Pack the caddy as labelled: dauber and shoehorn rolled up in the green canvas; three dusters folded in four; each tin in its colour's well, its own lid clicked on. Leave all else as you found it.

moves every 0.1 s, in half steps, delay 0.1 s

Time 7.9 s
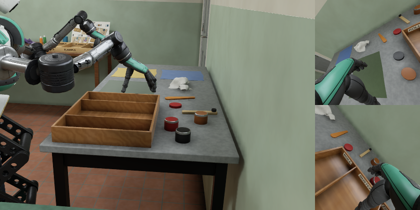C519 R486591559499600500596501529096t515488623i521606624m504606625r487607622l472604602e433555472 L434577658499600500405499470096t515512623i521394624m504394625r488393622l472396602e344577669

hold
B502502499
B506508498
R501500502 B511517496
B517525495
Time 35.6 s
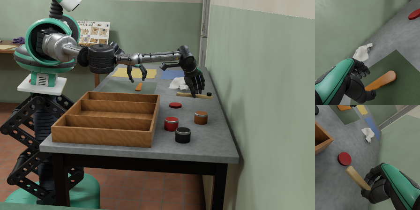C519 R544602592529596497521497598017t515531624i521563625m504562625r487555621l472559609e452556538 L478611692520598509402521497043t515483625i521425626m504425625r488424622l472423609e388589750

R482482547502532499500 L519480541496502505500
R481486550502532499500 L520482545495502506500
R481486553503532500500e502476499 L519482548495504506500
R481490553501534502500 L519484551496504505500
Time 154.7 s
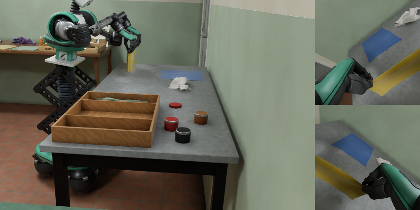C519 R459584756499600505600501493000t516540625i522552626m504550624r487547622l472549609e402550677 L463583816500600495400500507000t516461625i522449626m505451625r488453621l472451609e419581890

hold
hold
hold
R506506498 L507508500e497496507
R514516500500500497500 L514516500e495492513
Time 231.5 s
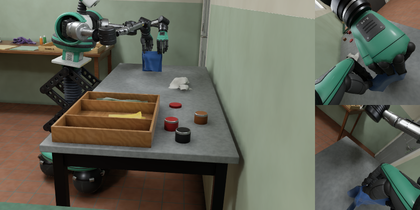C519 R480586786500600499508501600000t514539624i523550626m503549625r487547622l472549609e434551696 L506585785501600501508499600000t515460624i521447626m504450625r487454622l472451610e451555862

R498446501e505470507 L501444502
R498448501e503474508 L501448502
R500458500e502482506 L500458500
R497468500 L500466500
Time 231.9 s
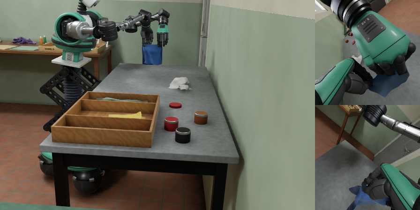C519 R480574786500600498508502600000t514539624i523550626m503549625r487547622l472549609e435546697 L506574785500600501508499600000t515460624i521447626m504450625r487454622l472451610e451549861

R497486500 L500486500
hold
R500500500 L503500500
hold
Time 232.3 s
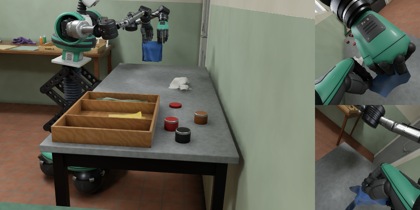C519 R480572786499600498508502600000t514539624i523550626m503549625r487547622l472549609e435545698 L506571785500600502508498600000t515460624i521447626m504450625r487454622l472451610e451549860

hold
hold
hold
hold
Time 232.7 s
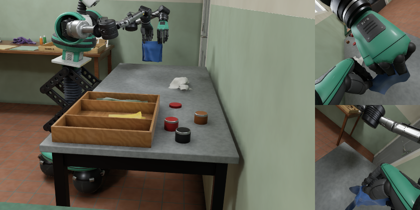C519 R480571786500600498508502600000t514539624i523550626m503549625r487547622l472549609e435545698 L506571784500600502508498600000t515460624i521447626m504450625r487454622l472451610e451549860

hold
hold
hold
hold
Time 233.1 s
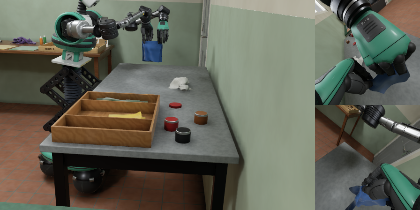C519 R480571786499600498508502600000t514539624i523550626m503549625r487547622l472549609e435545698 L506571785500600502508498600000t515460624i521447626m504450625r487454622l472451610e451549860

hold
hold
hold
hold
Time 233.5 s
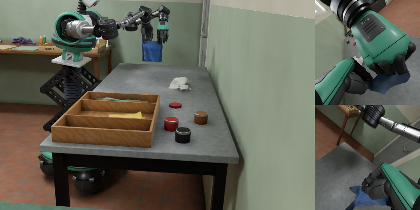C519 R480571786499600498508502600000t514539624i523550626m503549625r487547622l472549609e435545698 L506571784500600502508498600000t515460624i521447626m504450625r487454622l472451610e451549860

hold
hold
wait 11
B500498500
B499494500
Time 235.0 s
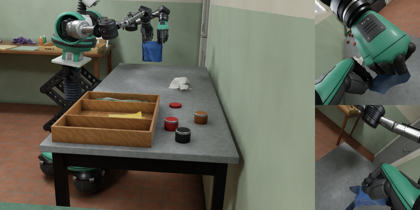C519 R480571786499600498508502600000t514539624i523550626m503549625r487547622l472549609e435545697 L506571784500600502508498600000t515460624i521447626m504450625r487454622l472451610e451549860

B499491500
L500498497500500500500 B498487500
L500498497 B498484500
B497480500
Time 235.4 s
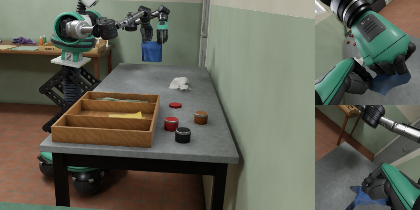C519 R479571782499600498508502600000t514539624i523550626m503549625r487547622l472549609e434545692 L505571780500600501508499600000t515460624i521447626m504450625r487454622l472451610e450549855

B497477500
B496474500
B496471500
B495468500
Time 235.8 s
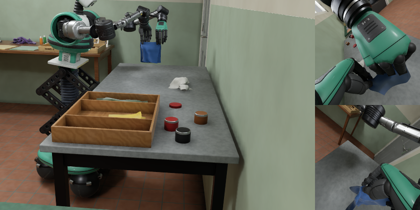C519 R477571772499600498508502600000t514539624i523550626m503549625r487547622l472549609e431545681 L503571770500600501508499600000t515460624i521447626m504450625r487454622l472451610e448549844

B495464500
B495461500
B494459501
B493457501
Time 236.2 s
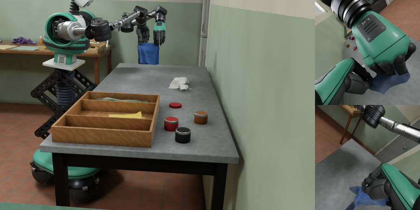C519 R474571756500600498508502600000t514539624i523550626m503549625r487547622l472549609e428545665 L499571755500600501508499600000t515460624i521447626m504450625r487454622l472451610e444549828

B493454500
B493451500
B493449500
B493446500
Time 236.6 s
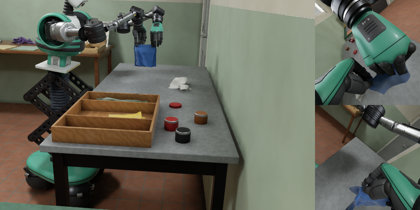C519 R469571734500600498507502600000t514539624i523550626m503549625r487547622l472549609e424545645 L494571732500600501508499600000t515460624i521447626m504450625r487454622l472451610e440549807

B492444500
B492443500
B492442500
B492440500
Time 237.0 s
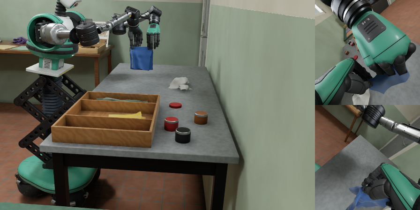C519 R465571713500600498507502600000t514539624i523550626m503549625r487547622l472549609e419545621 L490571711500600501508499600000t515460624i521447626m504450625r487454622l472451610e435549783

B491439500
B491438500
B491436500
B491435501
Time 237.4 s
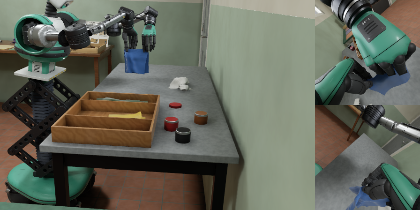C519 R459571687499600498507502600000t514539624i523550626m503549625r487547622l472549609e413545594 L485571685500600501508499600000t515460624i521447626m504450625r487454622l472451610e430549757

B491435501
B491435500
B490435500
B490435500
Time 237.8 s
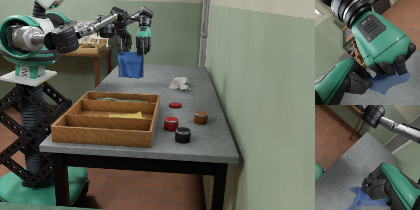C519 R454571659499600498507502600000t514539624i523550626m503549625r487547622l472549609e408545567 L479571657500600501508499600000t515460624i521447626m504450625r487454622l472451610e424549729

B491435500
B491436500
B491436500
B491437500
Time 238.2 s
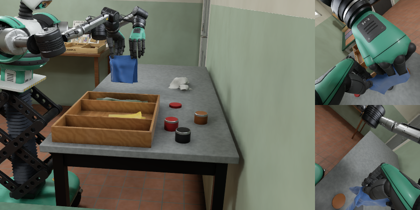C519 R448571632499600499507501600000t514539624i523550626m503549625r487547622l472549609e402545540 L473571630500600501508499600000t515460624i521447626m504450625r487454622l472451610e418549702

B491438501
B491439501
B492440500
L501500502 B492442500
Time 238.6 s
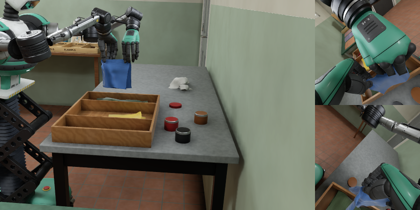C519 R442571606500600498507502600000t514539624i523550626m503549625r487547622l472549609e397545514 L468571604500600501507499600000t515460624i521447626m504450625r487454622l472451610e412549676

B492444500
B492446500
B493448500
B493450500
